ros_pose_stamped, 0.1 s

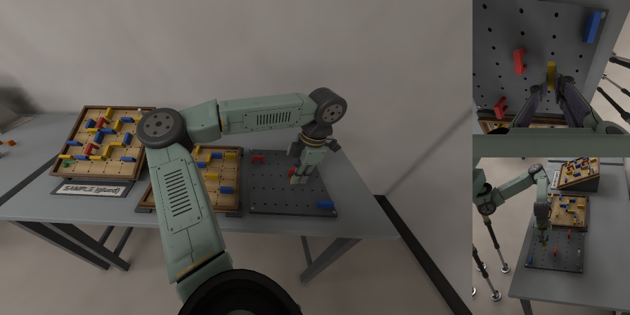R 612 -183 85, 0 -1 -100, -100 -9 0, 11. Base. Camera 240 4 495, 74 4 -67, 6 -100 0
pose: {position: {x: 0.6121, y: -0.1827, z: 0.0849}, orientation: {x: 0.739, y: -0.673, z: 0.004, w: 0.003}}
gripper: {position: 0.0110}
base: {forward: 0.0000, left: 0.0000, turn_left: 0.000}

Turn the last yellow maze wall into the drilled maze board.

pose: {position: {x: 0.6124, y: -0.1451, z: 0.0981}, orientation: {x: 0.792, y: -0.611, z: 0.001, w: 0.000}}
gripper: {position: 0.0002}
base: {forward: -0.0001, left: -0.0002, turn_left: 0.000}
